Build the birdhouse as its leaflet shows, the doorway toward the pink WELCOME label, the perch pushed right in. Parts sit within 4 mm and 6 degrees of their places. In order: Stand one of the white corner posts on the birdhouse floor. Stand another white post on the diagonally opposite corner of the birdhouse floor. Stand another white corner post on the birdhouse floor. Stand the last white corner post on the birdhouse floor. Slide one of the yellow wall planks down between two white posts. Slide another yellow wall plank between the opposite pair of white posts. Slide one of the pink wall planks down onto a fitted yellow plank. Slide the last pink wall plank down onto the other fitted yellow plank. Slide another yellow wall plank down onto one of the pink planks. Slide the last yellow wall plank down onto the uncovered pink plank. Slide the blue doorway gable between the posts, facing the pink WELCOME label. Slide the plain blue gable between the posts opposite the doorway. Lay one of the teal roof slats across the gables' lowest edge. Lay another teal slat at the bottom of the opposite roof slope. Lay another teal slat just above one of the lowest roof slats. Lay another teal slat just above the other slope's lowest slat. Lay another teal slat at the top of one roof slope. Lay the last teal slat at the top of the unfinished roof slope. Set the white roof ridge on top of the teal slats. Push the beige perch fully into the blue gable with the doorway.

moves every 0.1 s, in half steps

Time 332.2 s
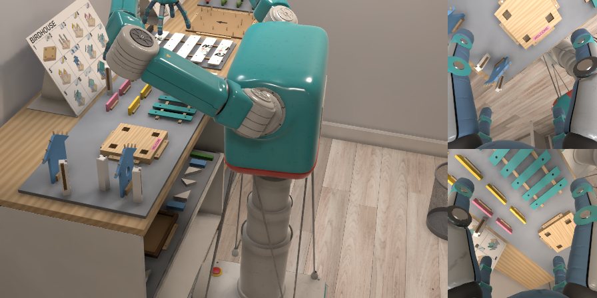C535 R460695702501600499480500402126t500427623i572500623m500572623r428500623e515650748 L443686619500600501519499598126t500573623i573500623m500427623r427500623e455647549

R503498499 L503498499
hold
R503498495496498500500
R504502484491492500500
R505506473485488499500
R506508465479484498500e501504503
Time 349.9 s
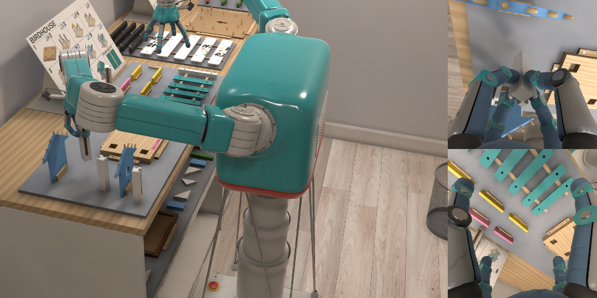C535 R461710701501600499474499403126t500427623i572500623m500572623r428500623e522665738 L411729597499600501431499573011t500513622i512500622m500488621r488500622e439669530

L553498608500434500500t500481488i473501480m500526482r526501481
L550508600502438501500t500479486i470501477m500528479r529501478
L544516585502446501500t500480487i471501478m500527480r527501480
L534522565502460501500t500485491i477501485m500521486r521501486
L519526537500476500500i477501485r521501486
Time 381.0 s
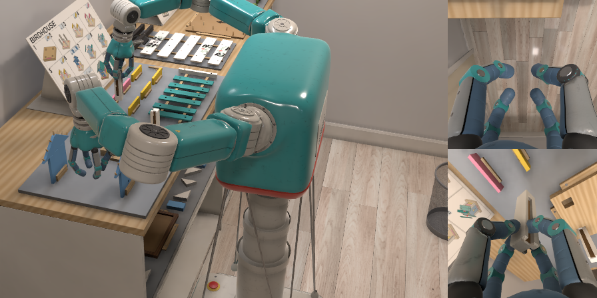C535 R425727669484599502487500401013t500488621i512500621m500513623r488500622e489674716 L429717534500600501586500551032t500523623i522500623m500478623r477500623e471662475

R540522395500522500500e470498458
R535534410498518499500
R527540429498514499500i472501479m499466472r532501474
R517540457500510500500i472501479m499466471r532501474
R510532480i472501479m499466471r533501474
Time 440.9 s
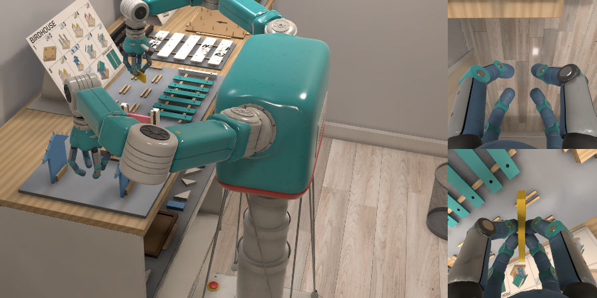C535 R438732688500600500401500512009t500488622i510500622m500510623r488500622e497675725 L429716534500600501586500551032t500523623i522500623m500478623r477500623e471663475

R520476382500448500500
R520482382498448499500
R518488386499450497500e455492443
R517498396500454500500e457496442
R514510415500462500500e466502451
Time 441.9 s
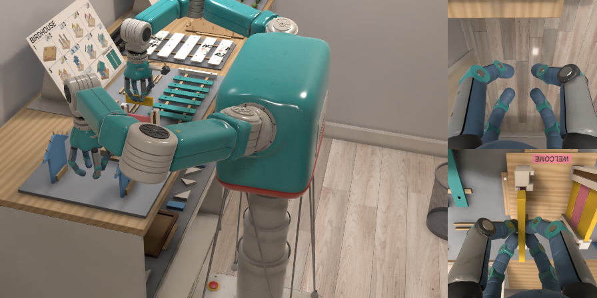C535 R444732646501600500413500450009t500488622i510500622m500510623r488500622e483675707 L429717534500600501586500551032t500523623i522500623m500478623r477500623e471662475

hold
R502498501
R501502498
R502508496
R503512499501502503500i484499490m499482489r518499489
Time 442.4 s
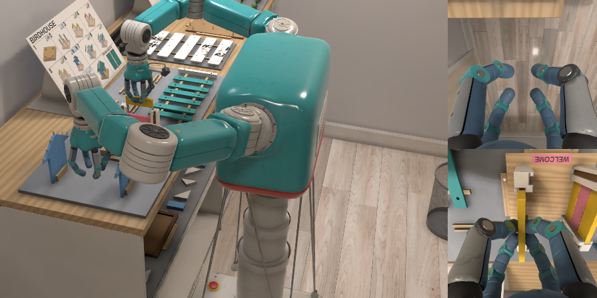C535 R444734646501600500413500450009t500488622i510500622m500510623r488500622e483676707 L429717534500600501586500551032t500523623i522500623m500478623r477500623e471662475

R503514499i484499490m499482489r518499489
R501524498i484499491m499482489r518499489
R501532498t500511493i484499491m499482489r518499489
R502530501i484499491m499482489r519499489
R502522501i484499491m499482489r519499489
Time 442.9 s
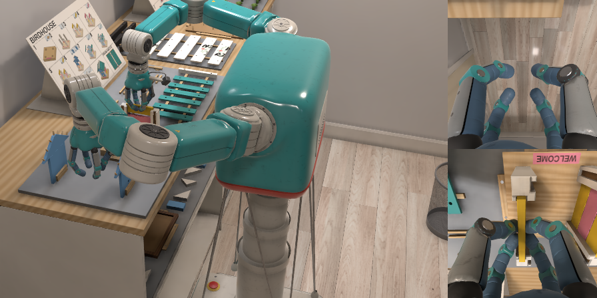C535 R444741646500600500413500451009t500488622i510500622m500510623r488500622e482680707 L429717534500600501586500551032t500523623i522500623m500478623r477500623e471662475

R503510499i484499491m499482489r518499489
R501502498i484499491m499482489r518499489
Ri484499491m499482489r519499489
Ri484499491m498482489r519499489
Rt500509495i487499493m499486492r514499492
Rt500503499i496500498m500495498r505500498
Rt500499500i501500500m500501500r499500500
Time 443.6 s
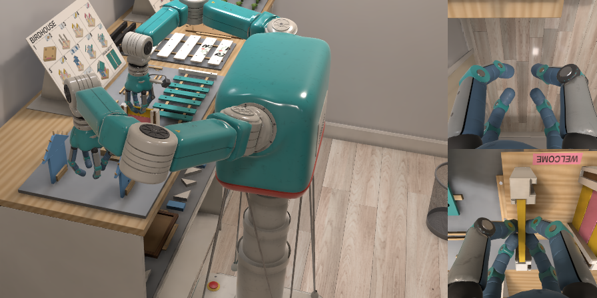C535 R444742646500600500413500451011t500487622i511500623m500511623r487500623e482681707 L429717534500600501586500551032t500523623i522500623m500478623r477500623e471662475

Rt500498500i502500500m500502500r498500500
Rt500497500i503500500m500503500r497500500
hold
Rt500498500i502500500m500502500r498500500
hold
Rt500501500i503500500m500503500
Rt500500501i504500500m500504500r499500500
Rt500499501r498500500
hold
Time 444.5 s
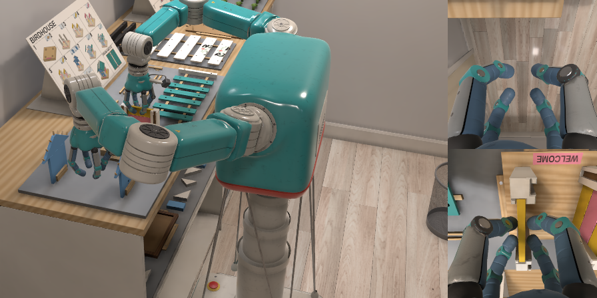C535 R444742646500600500413500451021t500483623i518500623m500518623r482500623e482681707 L429717534500600501586500551032t500523623i522500623m500478623r477500623e471662475

Rt500498500
hold
hold
R504480502 L504488509499490502500
R505464507 L508482520499480502500
R517450529500506500500 L511482535500466500500
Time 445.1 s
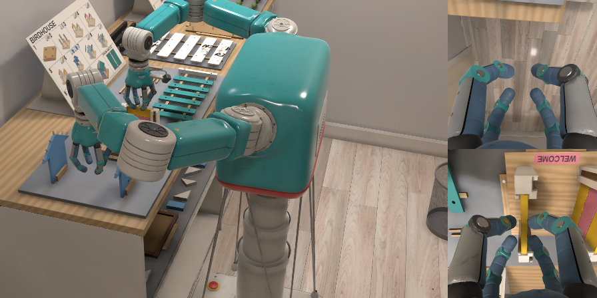C535 R444738647500600500413500451024t500481623i518500623m500518623r482500623e483679707 L430714537499600500581500559032t500523623i522500623m500478623r477500623e470662476

R534446553501512498500 L516488548500452500500
R548452578500518500500 L519494559500442500500
R558460597500520500500e576472584 L520498566502434501500e467486539
R564470604499522497500e590476584 L521504569502430501500e467482544
R565478607501524498500 L522508572500428500500
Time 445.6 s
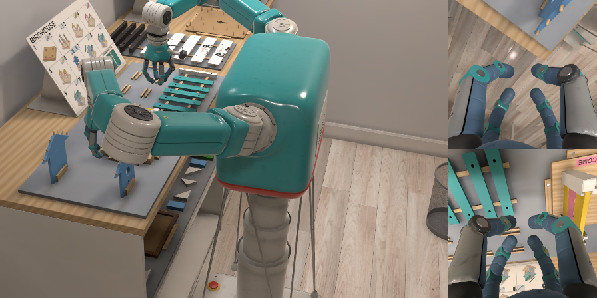C535 R458727671500600500405500468024t500481623i518500623m500518623r482500623e499672726 L434715554500600501535500594032t500523623i522500623m500478623r477500623e462658485

R564486609500524500500 L523510570500428500500
R564490609500524500500 L521512569502430501500
R565494607501524498500 L521516569502430501500
R565498607501524498500 L521520569500430500500
R564506609501524498500 L518526563500436500500e472490560
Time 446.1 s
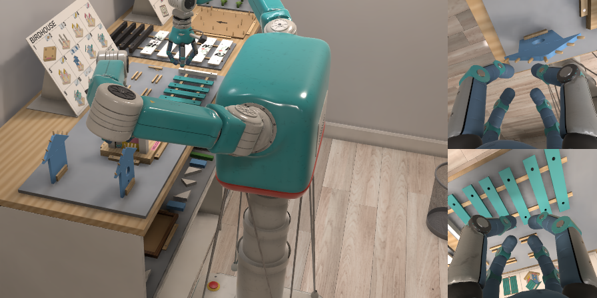C535 R475726700500600500401500490024t500481623i518500623m500518623r482500623e530670742 L439720573500600500472500596032t500523623i522500623m500478623r477500623e452656500

R563514606500524500500 L516528553502444501500
R557524592500520500500 L513530536502462501500
R545530575501516498500 L508530520500478500500
R527534548501510498500 L503520508500490500500
R512532524500506500500 L501504503
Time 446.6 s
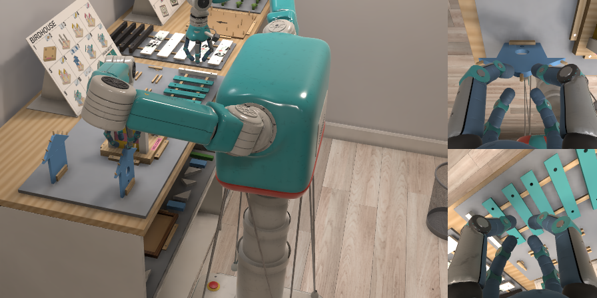C535 R487734719501600500400501504024t500481623i518500623m500518623r482500623e553669744 L441727580500600500449499586032t500523623i522500623m500478623r477500623e447657509

R505520507
hold
hold
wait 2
L501508498t500497500i498500501m500503500r503500500
L501520498t500496499i496500499m500506498r506500498
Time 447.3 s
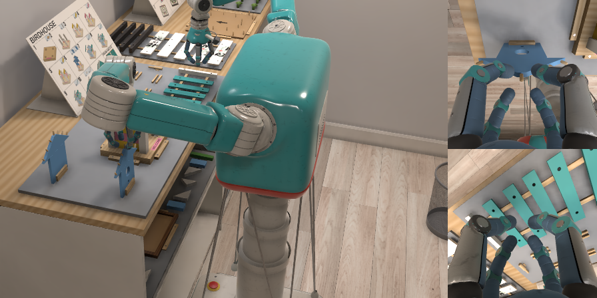C535 R487736720501600500400501505024t500481623i518500623m500518623r482500623e553669744 L441727580499600501449499586031t500523623i522500623m500478623r477500623e447657509

L503530499t500497500i498500500m500502500r503500500
L500534500t500496498i494500498m500505498r506500498
L502532501t500500501i500500501m500499501r500500501
L502524501
L503512499t500501501i502500501r498500501
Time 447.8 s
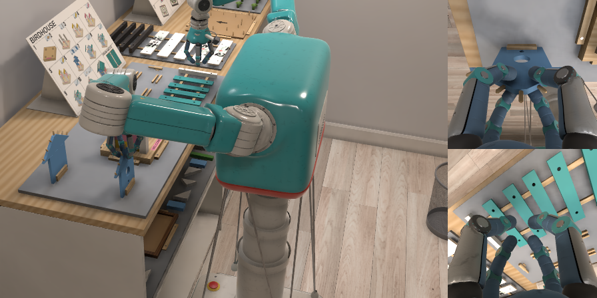C535 R487736720501600500400501505024t500481623i518500623m500518623r482500623e553670744 L441735580500600500449499586024t500519623i518500623m500482622r482500623e445661511

hold
hold
hold
Lt500494500i495500500m500505500r505500500
hold
Lt500494500i494500500m500506500r506500500
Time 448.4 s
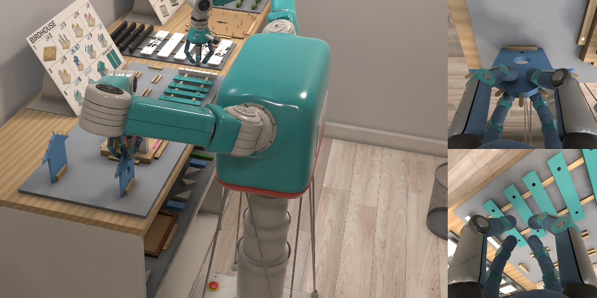C535 R487736720501600500400501505024t500481623i518500623m500518623r482500623e553669744 L441736580499600500449499586017t500514624i516500624m500484623r484500623e445661511

Lt500494500i494500500m500506500r506500500
Lt500494500i494500500m500506500r506500500
Lt500500499i494500499m500501499r501500499
Lt500493496i491500495m500510495r510500495
Lt500487492i482500489m500519488r519500488
Lt500482489i477500483m500525483r526500483
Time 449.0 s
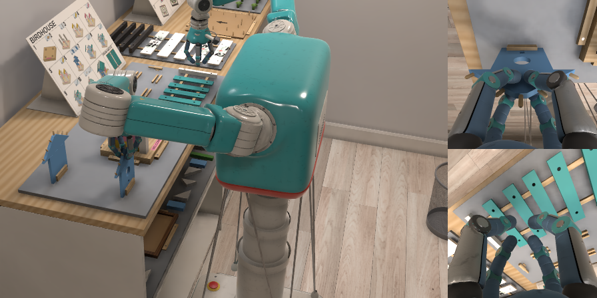C535 R487736720501600500400501505024t500481623i518500623m500518623r482500623e553670744 L441736580499600500449499586010t500511623i511500623m500488623r488500623e445661511

Lm500524484
L500490500i478500485r523500485
L500476500
L502454501
L502432505e515464497
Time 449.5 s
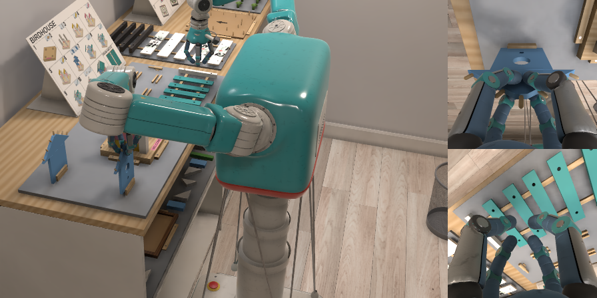C535 R487736720501600500400501505024t500481623i518500623m500518623r482500623e553670744 L441732580500600501449499586008t500510623i510500623m500488623r488500623e446659510

L504416518e515458510
L509404536500498500500e513454527
L513406558
L517416578
L522434594
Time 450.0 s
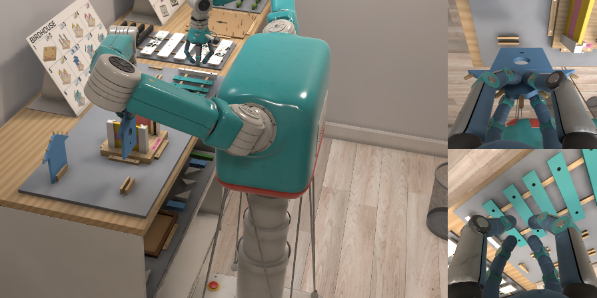C535 R487736720501600500400501505024t500481623i518500623m500518623r482500623e553669744 L444709592500600501449499586008t500510623i510500622m500488623r488500623e449648519

L525450605
L527466610
L527480610
L524494602e514496601
L521508587
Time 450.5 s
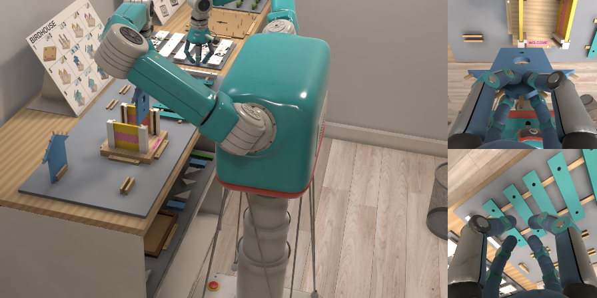C535 R487736720501600500400501505024t500481623i518500623m500518623r482500623e553669744 L450701618500600501449500586008t500510623i510500622m500488623r488500623e450645548

L515518564
L511524537
L503520515
hold
hold
